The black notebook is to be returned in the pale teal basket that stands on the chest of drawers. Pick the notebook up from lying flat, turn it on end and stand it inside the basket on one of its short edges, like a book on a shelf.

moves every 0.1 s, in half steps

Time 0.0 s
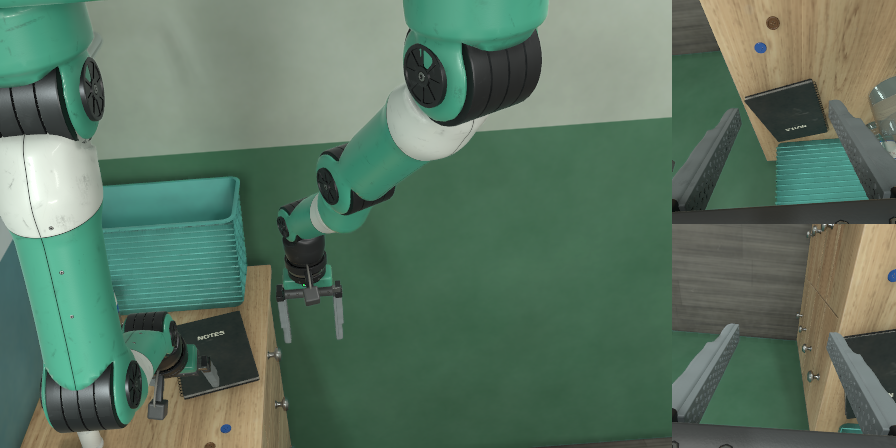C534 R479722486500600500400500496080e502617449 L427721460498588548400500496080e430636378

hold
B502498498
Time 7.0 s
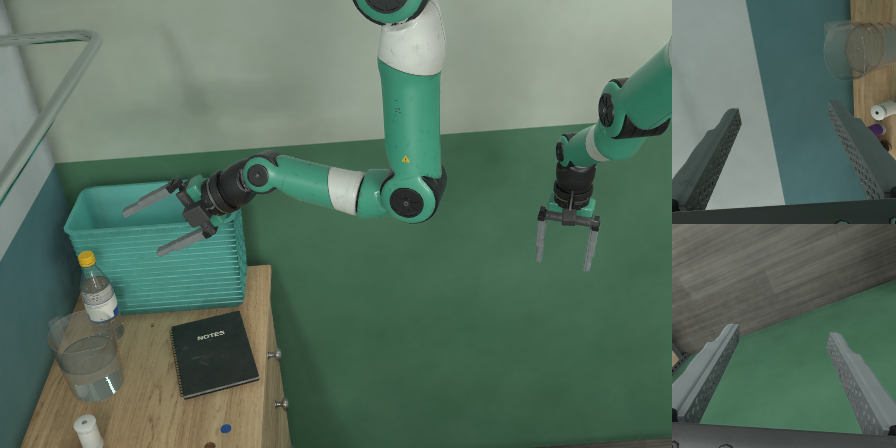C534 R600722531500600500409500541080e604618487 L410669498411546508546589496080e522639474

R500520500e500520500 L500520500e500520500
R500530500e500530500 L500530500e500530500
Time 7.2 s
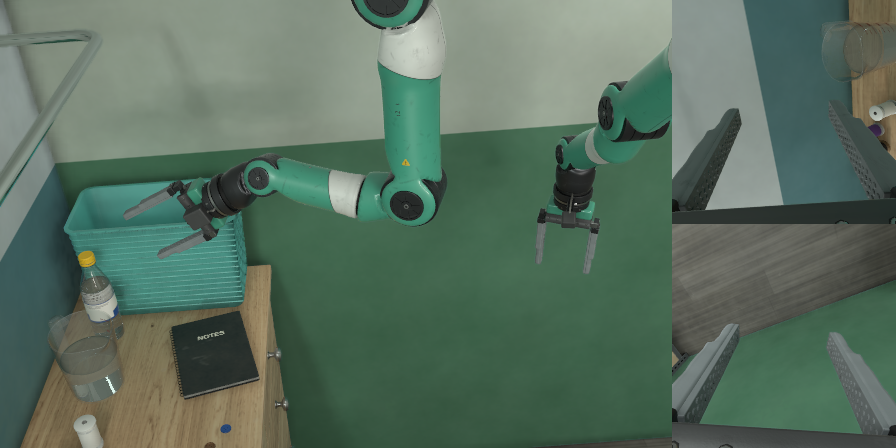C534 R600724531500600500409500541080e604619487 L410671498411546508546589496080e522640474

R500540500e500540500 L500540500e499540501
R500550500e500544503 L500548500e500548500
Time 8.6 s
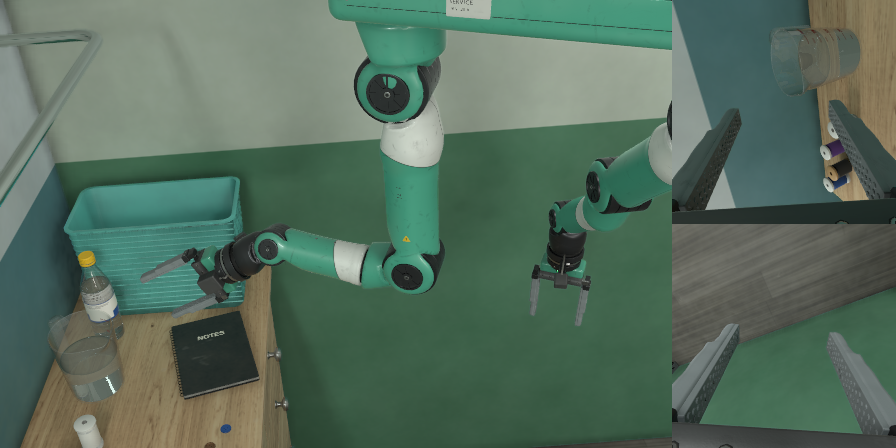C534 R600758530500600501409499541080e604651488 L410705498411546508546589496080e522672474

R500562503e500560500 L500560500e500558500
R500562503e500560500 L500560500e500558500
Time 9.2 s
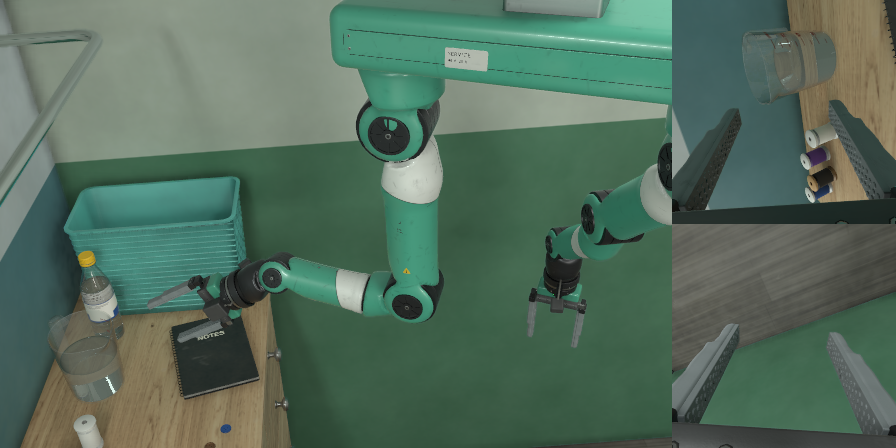C534 R600773530500600501409499541080e604665488 L410720498411546508546589496080e522687474

R500562503e501560499 L500560500e500558500
R500562503e500560500 L500560500e500558500
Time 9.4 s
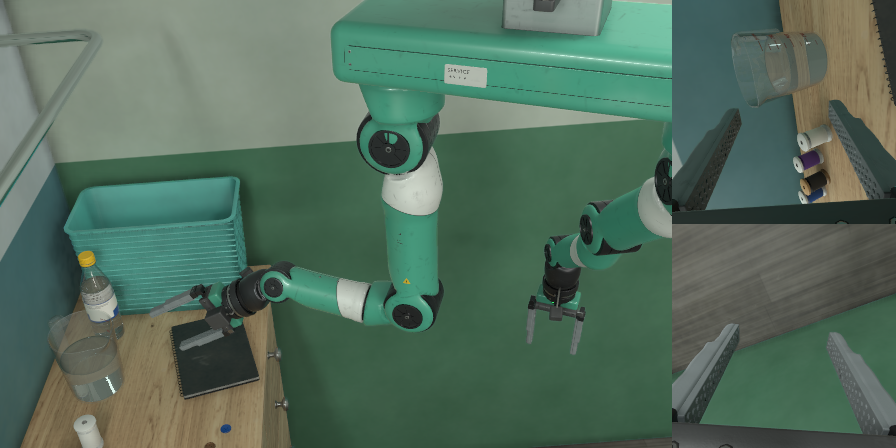C534 R600778530500600501409499541080e604671488 L410725498411546508546589496080e522692474

R500564503e501560499 L500560500e500558500
R500564503e500560500 L500560500e500558500
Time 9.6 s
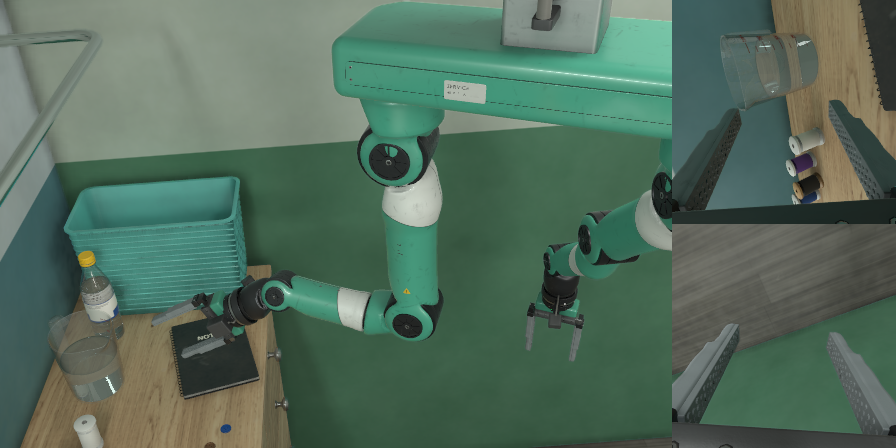C534 R600783530500600501409499541080e604676488 L410730498411546508546589496080e522697474

R500560503e500558500 L500558500e500558500
R500560503e500558500 L500558500e500558500
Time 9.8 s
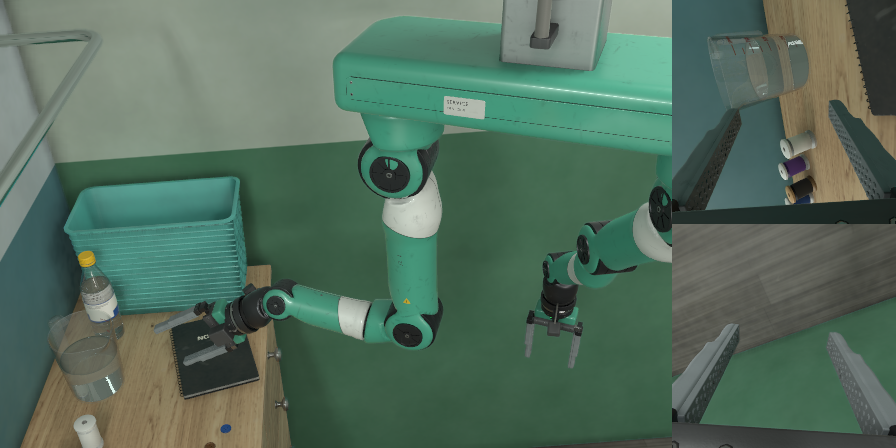C534 R600788530500600501409499541080e604681488 L410735498411546508546589496080e522702474

R500556503e500558500 L500556500e500558500
R500552503e500560497 L500550500e500558500
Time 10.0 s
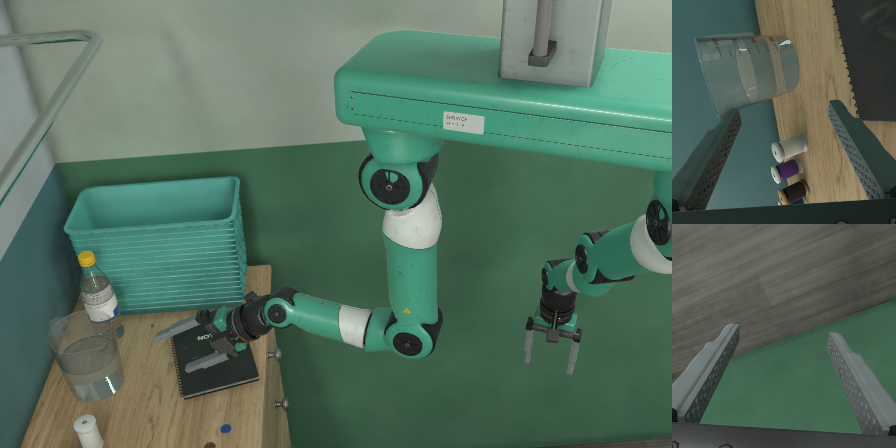C534 R600792530500600501409500541080e604685488 L410740498411546508546589496080e522707474

R500542503e500556494 L500540500e500550500
R499532501e500542494 L500530500e500536500
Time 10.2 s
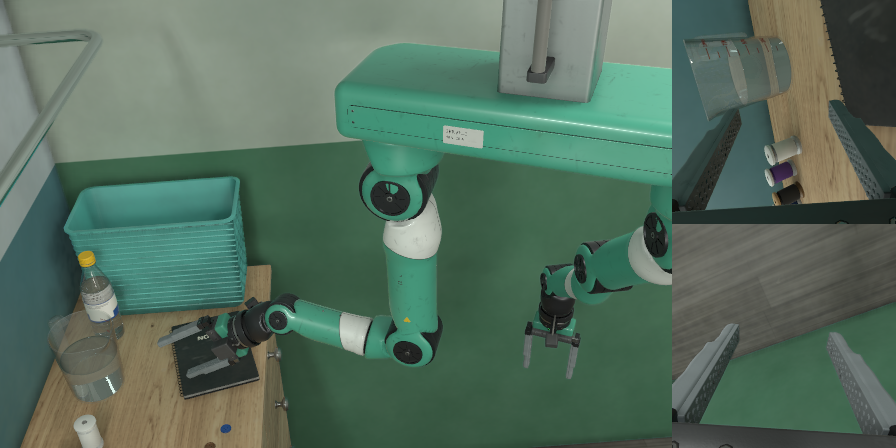C534 R600796531500600500409500541080e604690488 L410743498411546508546589496080e522712474

R499520499e500526497 L500520500e500522500
hold
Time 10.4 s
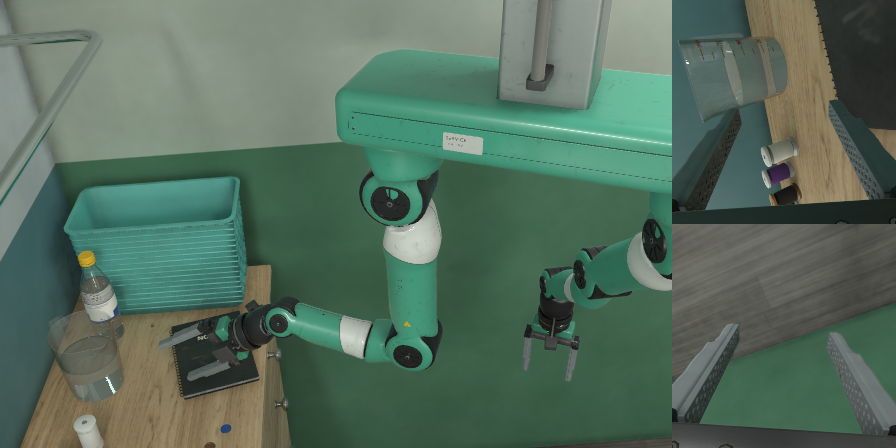C534 R600797531500600500409500541080e604693487 L410744498411546508546589496080e522714474

hold
hold
hold
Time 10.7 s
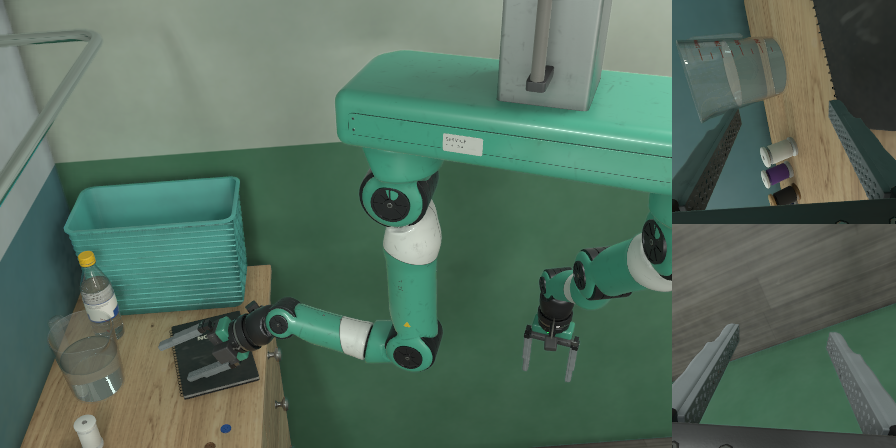C534 R600798531500600500409500541080e604694487 L410745498411546508546589496080e522715474

L500506500
L501518501
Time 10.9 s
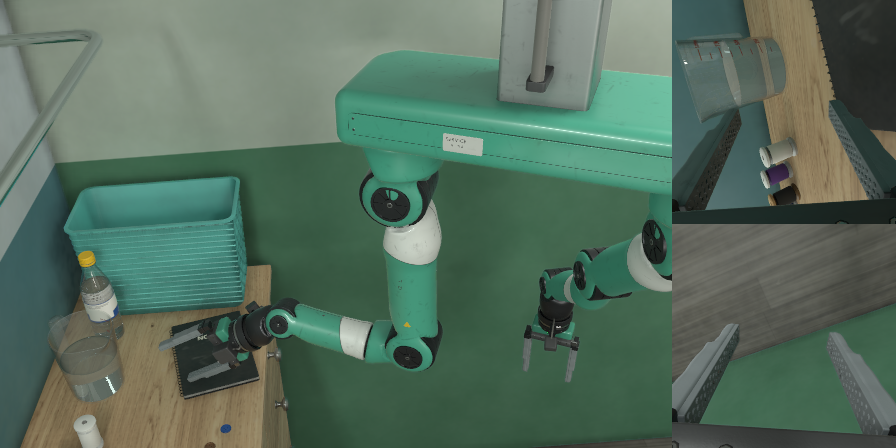C534 R600798531500600500409500541080e604694487 L410745498411546508546589496080e522715474

L501528501
L501528501
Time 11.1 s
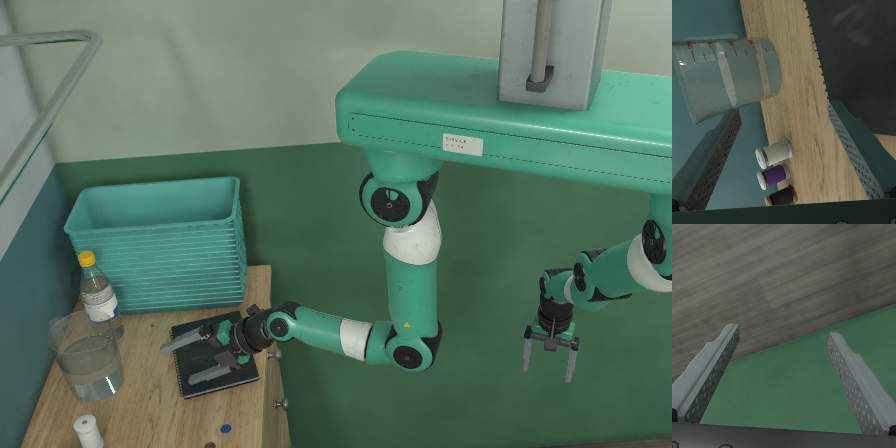C534 R600798531500600500409500541080e604694487 L410748498411546508546589496080e522715474

L500526500
L500520500
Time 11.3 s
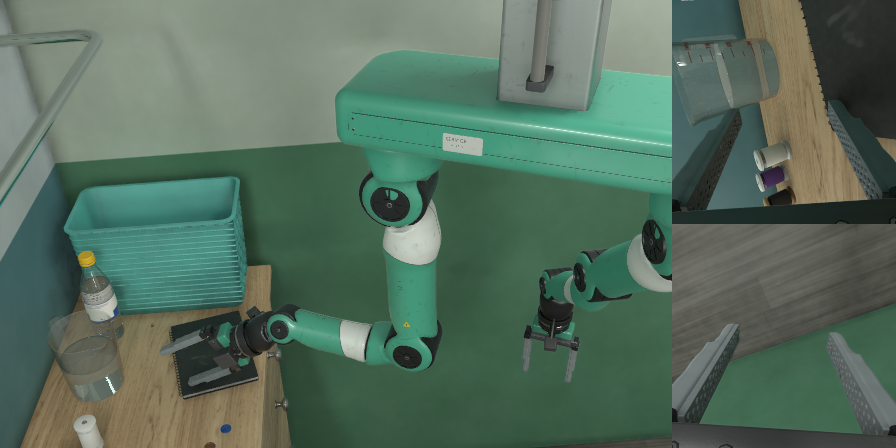C534 R600798531500600500409500541080e604694487 L409748498411545508545589496079e522715474

L504520498500498497500
L508518497
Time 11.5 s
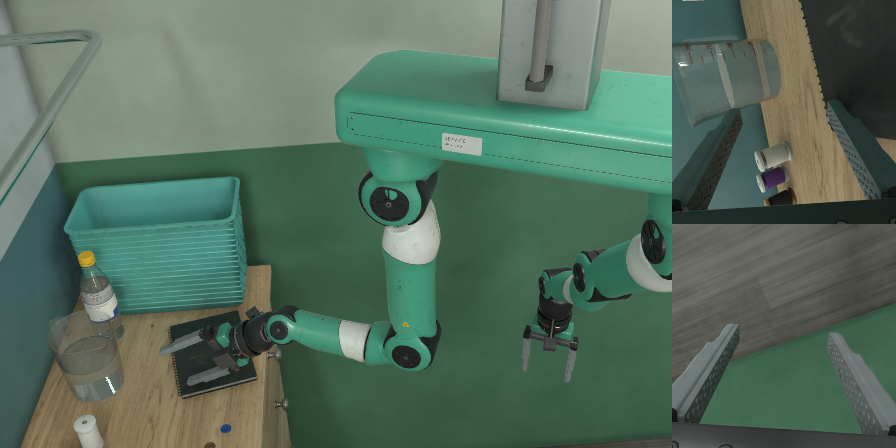C534 R600798531500600500409500541080e604694487 L409748499411544508544590496078e522714474

L514514497500492494500
L524514495500486494500
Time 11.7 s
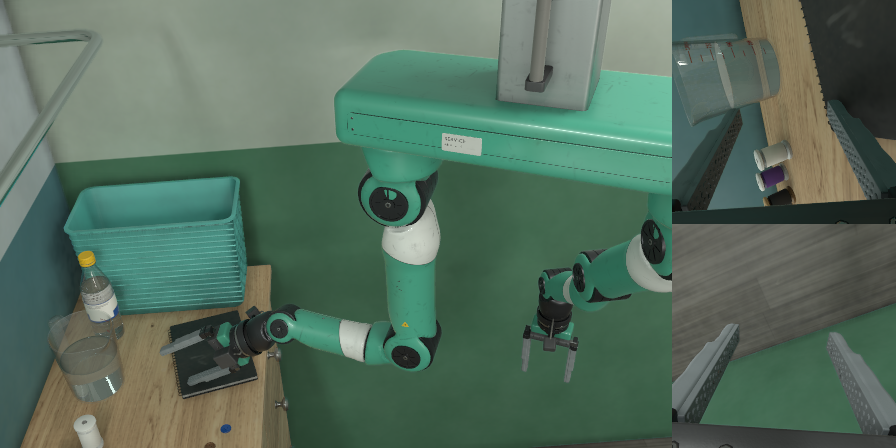C534 R600798531500600500409500541080e604694487 L410748499411545506545589497078e522715474

L536512493501476496500
L546512491500466497500
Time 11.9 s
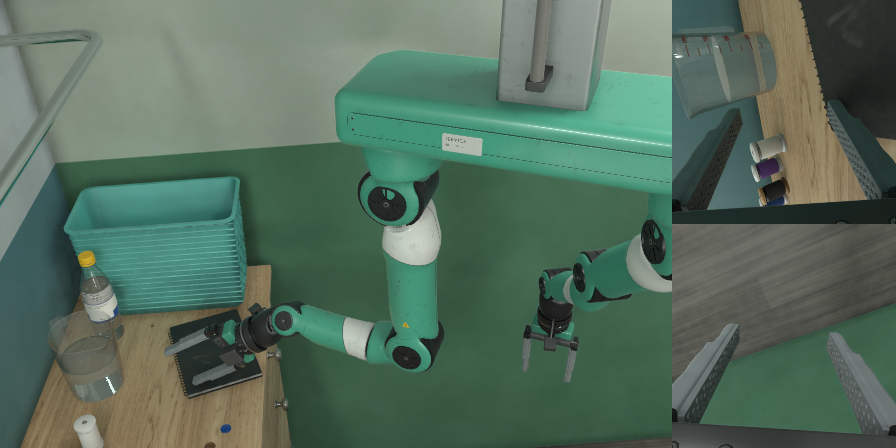C534 R600798531500600500409500541080e604694487 L412748498411545500545589500078e523715474

L556512489500458497500
L565510489500454497500
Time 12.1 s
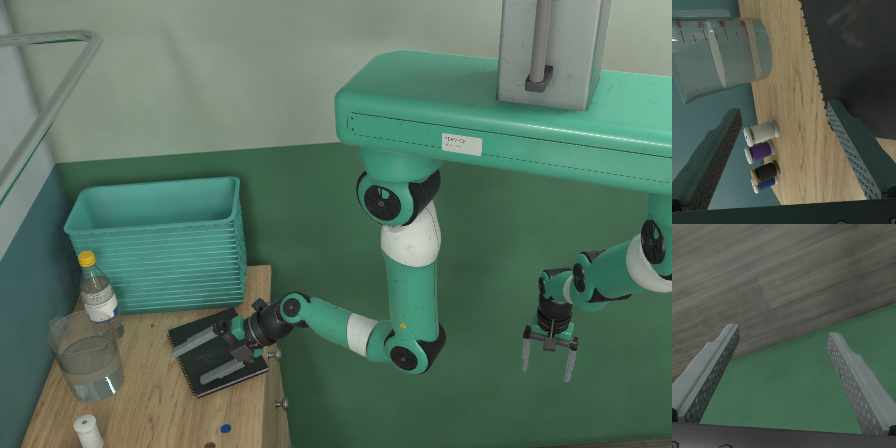C534 R600798531500600500409500541080e604694487 L416748498412546490545589505078e523714473

L567510489501452499500
L566510487500452500500
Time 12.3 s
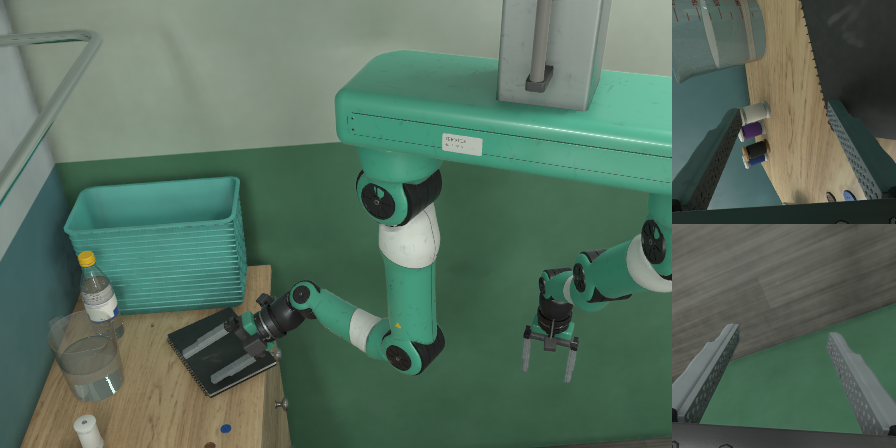C534 R600798531500600500409500541080e604694487 L422748497414546478544589511078e522714472

R503500500 L565510489500452500500
L567510489500452497500
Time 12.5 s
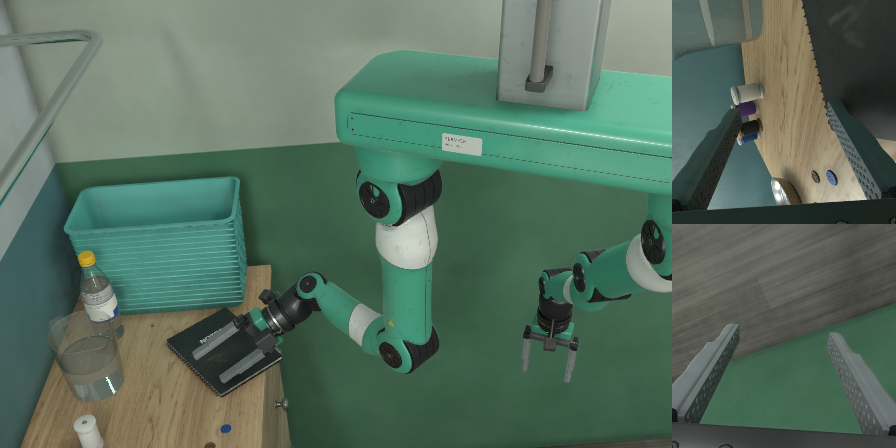C534 R600798531500600500409500541080e604694487 L427748497417545467542589517078e520715473

L569510490500452497500
L570510491501452496500
